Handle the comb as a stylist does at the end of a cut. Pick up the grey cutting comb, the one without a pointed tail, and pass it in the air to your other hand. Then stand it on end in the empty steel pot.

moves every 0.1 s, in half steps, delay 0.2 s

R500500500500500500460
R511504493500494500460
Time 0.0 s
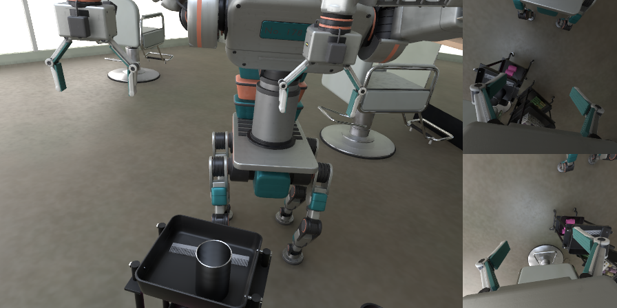C530 R430562420500600500600500500144e405472497 L553566419500600500600500500144e637497421

R526508483500486500460
R546516469500474500460
R562522457500462500460
R573528451500456500460
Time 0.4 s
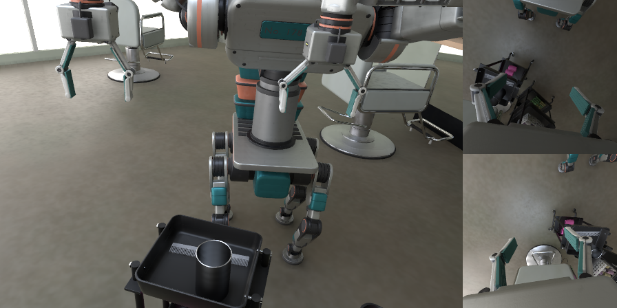C530 R432563419500600500600500504104e406472495 L553566419500600500600500500144e638497421

R579532449500452500460
R579534447498452498460
R579536447498452498481
R577540447498452498500
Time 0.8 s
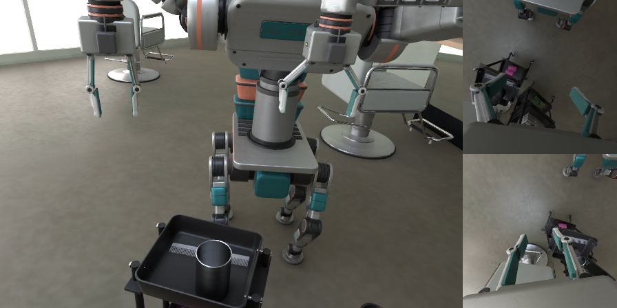C530 R444568411499600501596501529059e408472483 L553566419500600500600500500144e637497421

R577542449498452498500e521536412
R577546449498452498500e519544414
R575548451498452498500e518548418
R573550451498452498500e520554418
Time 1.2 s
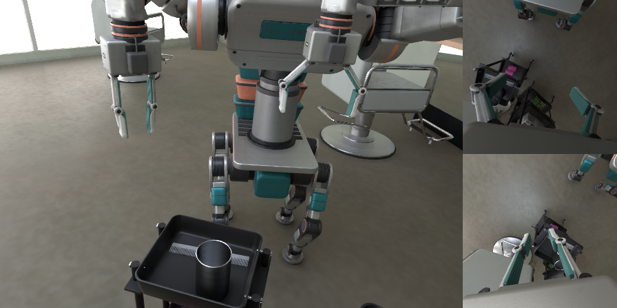C530 R457574402499600501584500554044e413474468 L553566419500600500600500500144e637497421

R573550451498452500500e522558420
R570554452498452498500e522566422
R568558452498452498500e525570425 Le500500500
R568560454498452498500e525578429
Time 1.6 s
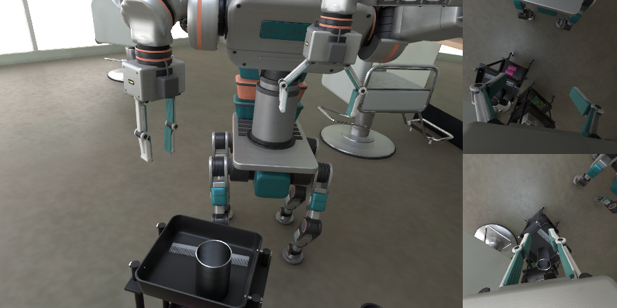C530 R469582394499600501567500575044e417483453 L553566419500600500600500500144e637497421

R566562456498452500500e533572432
R564566458498452500500e534576436
R560572459498452500500e533580442
R557578461498456498500e537578446
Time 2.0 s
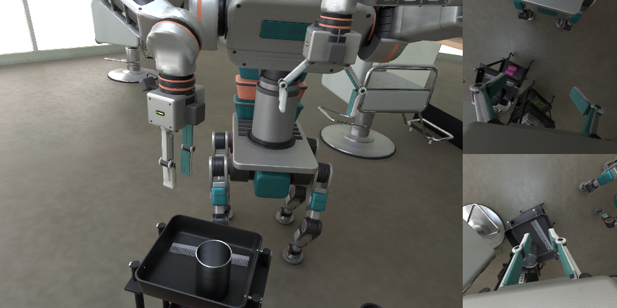C530 R480592387500600501544499590044e422495441 L553566419500600500600500500144e637496421

R553588464498464498500e543574449
R544590469498476500500e542564457
R531586480e532558468
R518560488e516542482
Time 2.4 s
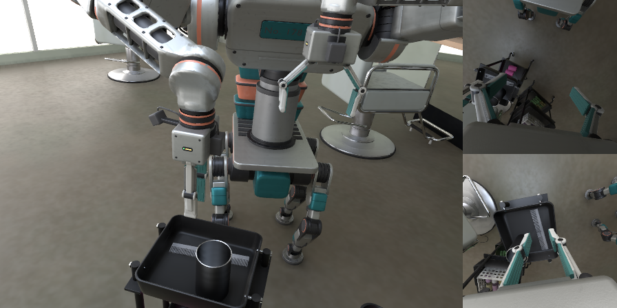C530 R490606380500600501521499598044e429507431 L553566419500600500600500500144e637496421

R507532495e505524495
Re500510500
hold
hold
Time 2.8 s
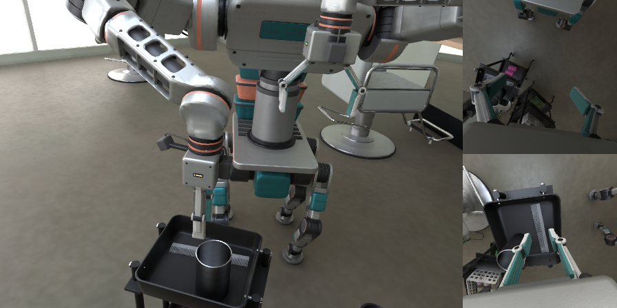C530 R493615378499600500517500598044e433515426 L553566419500600500600500500144e637497421

hold
R498524502
R498548502e499534496
R496578501500500498500e499558494
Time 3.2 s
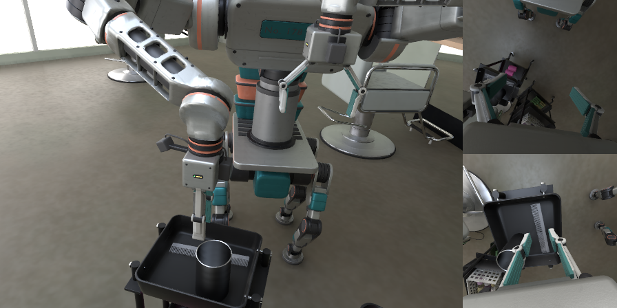C530 R493616378500600500517500598044e433515427 L553566419500600500600500500144e638497421

R498590502e497574496
R498582500e498570498
R500562500e500556500
R500540500e500538502
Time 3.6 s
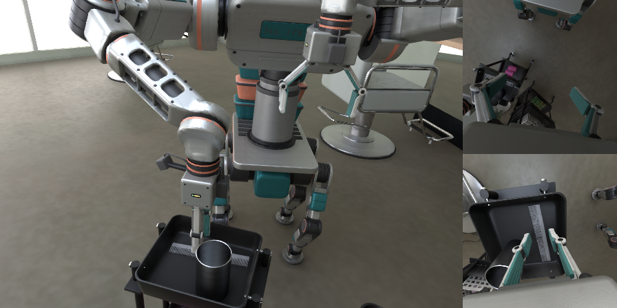C530 R492628378500600501517499598044e433523426 L553566419500600500600500500144e637497421

R500526500e500526502
hold
hold
hold
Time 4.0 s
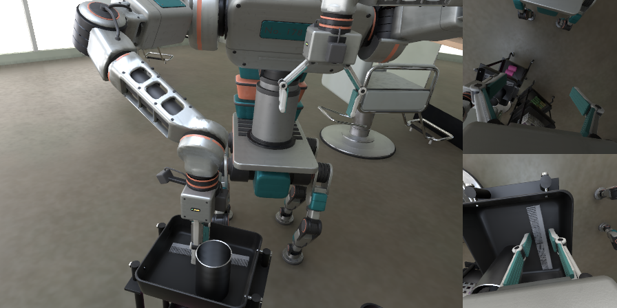C530 R492634378500600500518500598044e433531426 L553566419500600500600500500144e637497421

hold
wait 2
R500506502500500500490 L500498500500500500460
R500506502500500500490 L500498500500500500460
R500506502500500500490 L500500498500500500460
